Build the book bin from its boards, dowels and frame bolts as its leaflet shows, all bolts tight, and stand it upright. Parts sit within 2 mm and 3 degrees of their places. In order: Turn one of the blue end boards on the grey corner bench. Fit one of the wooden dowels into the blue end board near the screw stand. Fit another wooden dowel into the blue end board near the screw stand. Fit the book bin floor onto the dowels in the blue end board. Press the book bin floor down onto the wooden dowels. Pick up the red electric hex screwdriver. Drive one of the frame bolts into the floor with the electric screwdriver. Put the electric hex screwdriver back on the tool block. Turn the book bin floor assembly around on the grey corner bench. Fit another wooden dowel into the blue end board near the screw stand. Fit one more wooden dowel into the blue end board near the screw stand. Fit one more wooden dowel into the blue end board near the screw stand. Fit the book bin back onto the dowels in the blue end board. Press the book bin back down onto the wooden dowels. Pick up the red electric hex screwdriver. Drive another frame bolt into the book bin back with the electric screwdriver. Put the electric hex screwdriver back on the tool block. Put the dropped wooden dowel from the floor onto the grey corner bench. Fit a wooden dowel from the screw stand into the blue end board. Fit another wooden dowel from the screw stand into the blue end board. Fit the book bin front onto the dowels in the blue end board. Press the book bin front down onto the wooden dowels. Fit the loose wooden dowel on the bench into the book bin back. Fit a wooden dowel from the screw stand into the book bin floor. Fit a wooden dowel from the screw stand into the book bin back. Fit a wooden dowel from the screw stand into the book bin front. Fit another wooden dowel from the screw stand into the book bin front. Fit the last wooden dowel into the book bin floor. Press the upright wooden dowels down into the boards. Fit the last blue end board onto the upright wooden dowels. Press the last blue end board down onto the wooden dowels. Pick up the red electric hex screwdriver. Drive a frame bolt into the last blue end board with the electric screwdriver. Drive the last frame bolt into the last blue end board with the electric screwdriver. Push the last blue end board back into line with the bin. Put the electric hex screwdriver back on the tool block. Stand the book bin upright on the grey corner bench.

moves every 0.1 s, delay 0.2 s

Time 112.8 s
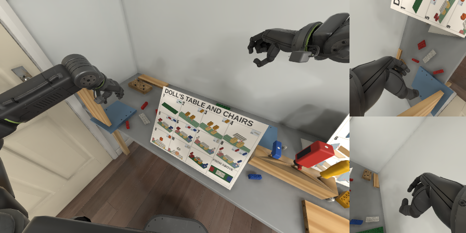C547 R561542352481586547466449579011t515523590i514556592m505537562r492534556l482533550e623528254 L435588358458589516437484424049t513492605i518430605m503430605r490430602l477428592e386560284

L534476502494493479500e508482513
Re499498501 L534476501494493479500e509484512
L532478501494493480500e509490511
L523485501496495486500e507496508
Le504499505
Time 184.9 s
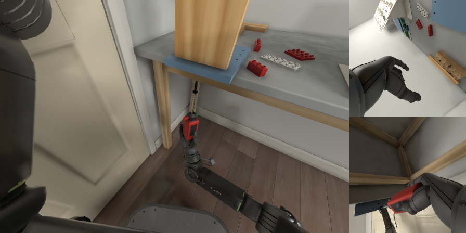C547 R518598326493400500480502598035t517517604i513565606m502563608r488560604l476572592e576622255 L519480381531531590407490535040t513499605i518423605m504471564r492472556l483471551e453498295

R501497506 L514553493491513508500e500513512
R501497505 L514549486489515506500
R501498505 L513545480488516505500
R501498505 L512540476487517504500
R501498506 L510533471487518502500
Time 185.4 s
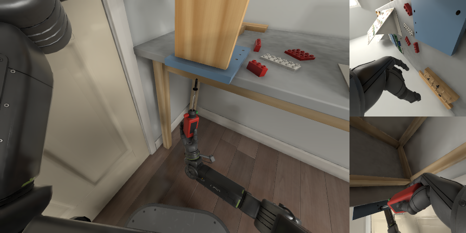C547 R518598328493400500481502598035t517517604i513565606m502563608r488560604l476572592e576622257 L525502381539544581415483550040t513499605i518423605m504471564r492472556l483471551e453504301

R501498506 L507527468487519501500
R500498506 L506522465488520499500
R500497505 L505518463488520499500
R501497506 L504516462488520498500
R501498505 L504514464489518499500
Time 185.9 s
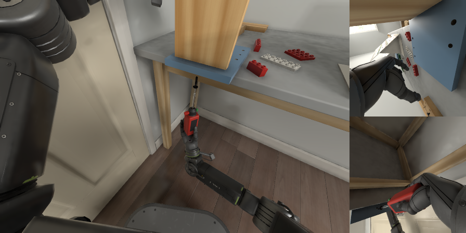C547 R518598331493400500480502598035t517517604i513565606m502563608r488560604l476572592e575621258 L530519367558560556434494575040t513499605i518423605m504471564r492472556l483471551e449509304

L503509475492513499500
R500498501 L502504486
hold
hold
hold
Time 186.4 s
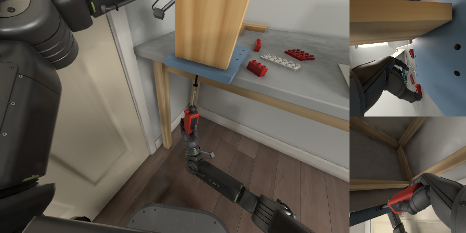C547 R519597333493400500480502598035t517517604i513565606m502563608r488560604l476572592e575621260 L532523355568564536450504587040t513499605i518423605m504471564r492472556l483471551e447513307

hold
hold
R500499500 L499500500
R500499501 L500500501
L500500501
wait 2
R500497499 L500508498
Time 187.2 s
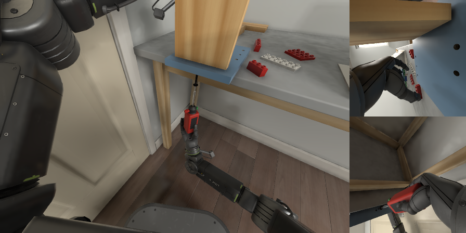C547 R519597333493400501480502598035t517517604i513565606m502563608r488560604l476572592e575621260 L532524355568564535451505587040t513499605i518423605m504471564r492472556l483471551e447513307

R500497499501500501500 L500516497
R500496498 L499522496
L499523496e490504502
R500496498 L500518497
R500496498 L500512498500501500500
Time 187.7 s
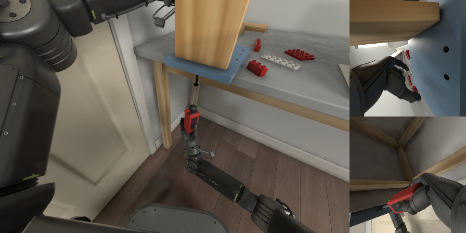C547 R519597333494400500480501598035t517517604i513565606m502563608r488560604l476572592e575621260 L532529355568564535451505587040t513499605i518423605m504471564r492472556l483471551e445514308

R499496498 L500508499
R499496498 L501507499
R500496498 L501506499
R500496498 L502507500
Lt504498500i503499500
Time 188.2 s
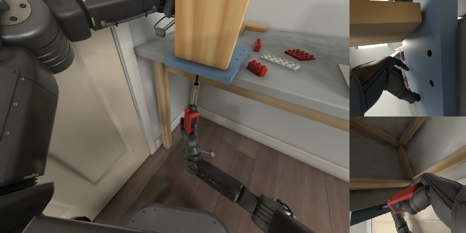C547 R519596333494400500480501598035t517517604i513565606m502563608r488560604l476572592e575621260 L532534355569564535451505587040t511499605i517423605m504471564r492472556l483471551e443516308

Lt506496499i505499500
Lt509495499i508499500
Lt512494500i508500501
Lt512496500i508501501
R500498500
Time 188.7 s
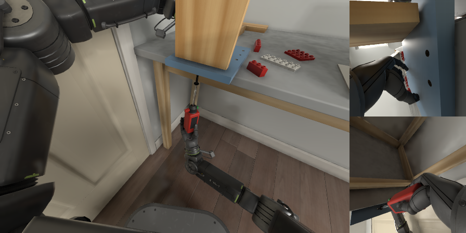C547 R519595332494400500480501598035t517517604i513565606m502563608r488560604l476572592e575621260 L532534355569563535451505587039t511498603i516422605m504471564r492472556l483471551e443516309

R500496500
R501493500
R501492500
R501492500
R500493500
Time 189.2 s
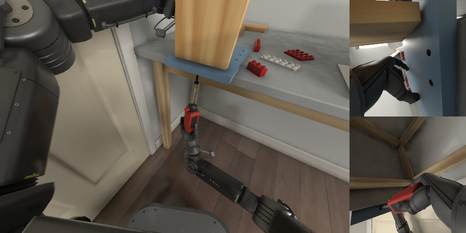C547 R519594332494400500480501598035t517517604i513565606m502563608r488560604l476572592e575621260 L532534355569563535451506587038t512498604i518422606m504471564r492472556l483471551e443516309

R500494500
hold
R500497500
R500497500
hold
